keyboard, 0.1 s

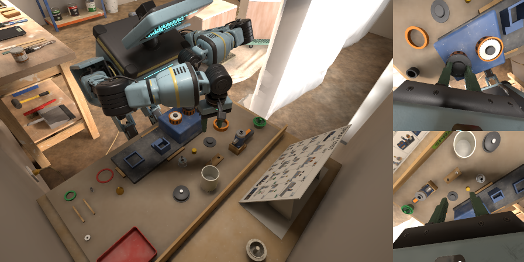R 86 601 574, 0 100 0, -92 0 -38, 52. L -2 663 781, 1 100 0, -99 1 -12, 30. Base. Camera 835, 4 74 67, 100 -5 0

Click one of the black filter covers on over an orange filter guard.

L> f4 x10
